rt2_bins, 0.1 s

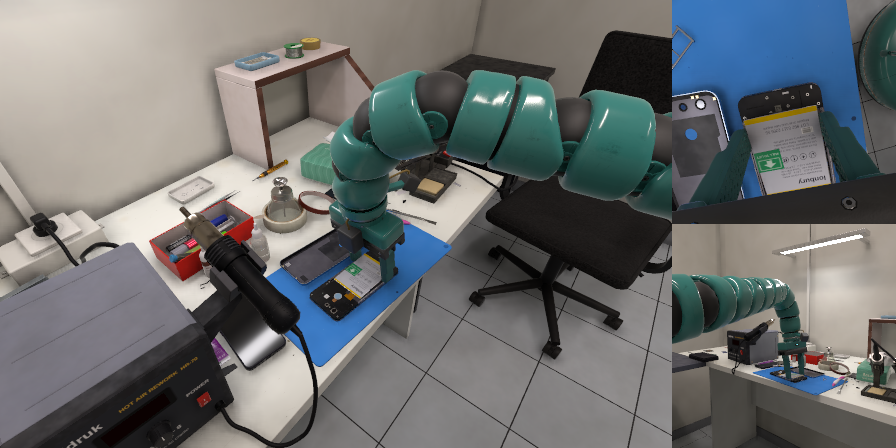R 506 366 24, 9 -13 -99, -77 -63 1, 60. Camera 75 454 472, 77 -6 -64, -9 -100 -2

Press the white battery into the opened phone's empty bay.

0 128 128 128 128 128 128 81
